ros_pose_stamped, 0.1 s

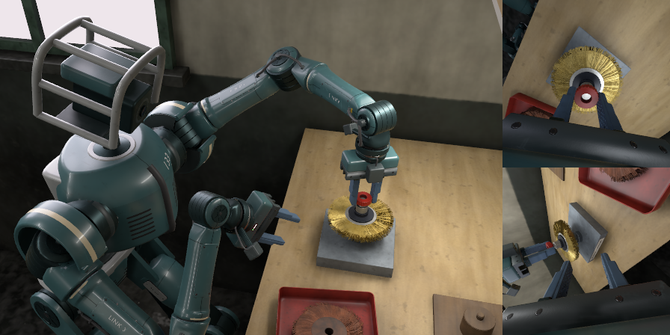R 411 59 997, 47 65 -60, -35 -48 -80, 50. L 528 220 1004, -2 0 -100, 81 59 -2, 36. Base. Camera 737 -723 1800, -37 71 -60, 89 45 -2
right_pose: {position: {x: 0.4108, y: 0.0591, z: 0.9970}, orientation: {x: -0.850, y: 0.277, z: -0.139, w: 0.427}}
right_gripper: {position: 0.0499}
left_pose: {position: {x: 0.5277, y: 0.2196, z: 1.0040}, orientation: {x: -0.452, y: -0.892, z: 0.006, w: 0.009}}
left_gripper: {position: 0.0358}
base: {forward: 0.0000, left: 0.0000, turn_left: 0.000}

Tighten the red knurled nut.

right_pose: {position: {x: 0.4111, y: 0.0591, z: 0.9968}, orientation: {x: -0.850, y: 0.277, z: -0.139, w: 0.427}}
left_pose: {position: {x: 0.5280, y: 0.2196, z: 1.0036}, orientation: {x: -0.477, y: -0.879, z: 0.006, w: 0.009}}
left_gripper: {position: 0.0000}
base: {forward: -0.0001, left: 0.0000, turn_left: 0.000}
